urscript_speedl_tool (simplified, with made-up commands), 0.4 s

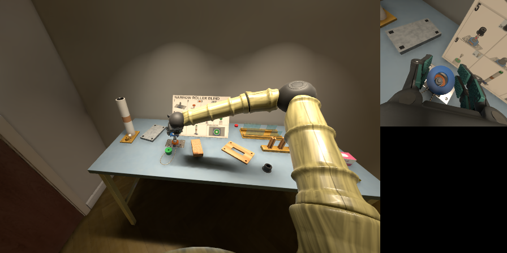R -109 498 691, -20 73 65, 96 0 30, 60. Head -11 34. Camera 608, 0 56 83, 100 0 0

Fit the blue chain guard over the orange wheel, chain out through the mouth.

speedl(in_tool([-0.026, 0.002, 0.026, 0.02, 0.01, 0.02]), a=5)
rq_move(138)
set_head([0.00, 0.00])
